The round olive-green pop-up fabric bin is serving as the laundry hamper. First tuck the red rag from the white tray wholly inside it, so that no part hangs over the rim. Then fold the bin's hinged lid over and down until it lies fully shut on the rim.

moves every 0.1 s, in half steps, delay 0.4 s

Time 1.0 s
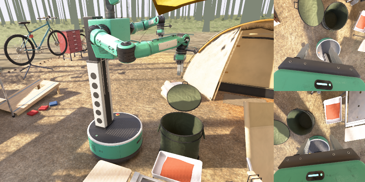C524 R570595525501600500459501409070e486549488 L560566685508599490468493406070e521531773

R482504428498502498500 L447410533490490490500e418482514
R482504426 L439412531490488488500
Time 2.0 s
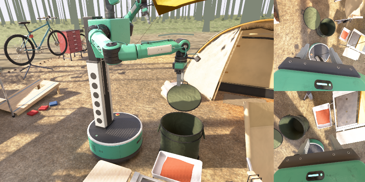C524 R562598487503600499457500410070e469548478 L529521701532592476484480403070e474518782

R495500478 L401458520489486478500
R496498486500502500500 L402460518489486478500
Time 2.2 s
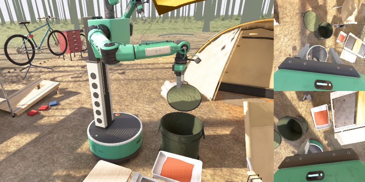C524 R561599480503600499457500410070e466548477 L520515703540588474488477403070e464522782

L400462516489488476500e456546483
R498498500 L402466514489488478500e478538489
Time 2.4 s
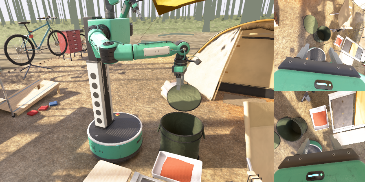C524 R560599476503600499457500410070e465547476 L510510705549583473490474404070e455527780

L410470512488486480500e496526498
L430476510490488486500e502508500
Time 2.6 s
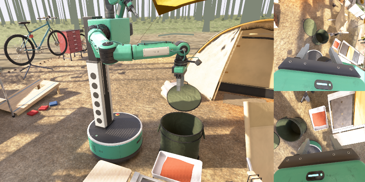C524 R559599474503600499457500410070e464547476 L500506707557577472493471405070e447533778

L452484507494492492500
L476492505498496496500
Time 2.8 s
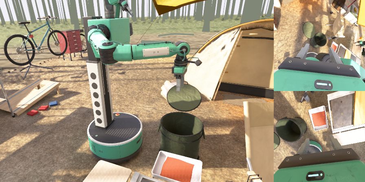C524 R559599473503600499456500410070e464547476 L490502709565570472494467406070e441538776

L490496504
hold
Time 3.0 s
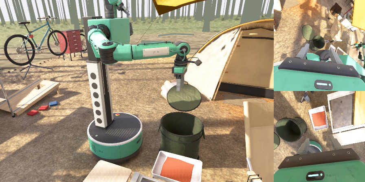C524 R559599473503600499456500410070e464547476 L481500710571564472497464407070e440541775

hold
hold
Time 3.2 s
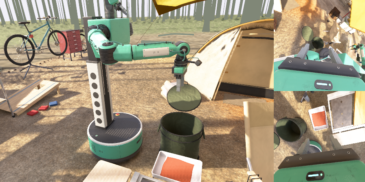C524 R559599473503600499456500410070e464548476 L477498710574562473498463407070e439542775

hold
R496498502 L496498502
